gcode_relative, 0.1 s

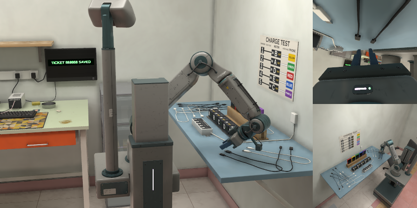R -14 -363 46, 65 43 -63, -70 67 -26, 23. Base. Camera -1577 242 670, 95 -18 -25, -18 -98 0

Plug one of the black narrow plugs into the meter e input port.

G91 G1 X-12.8 Y-4.3 Z-1.7 A4.4 B0.8 C-2.6 S23.1
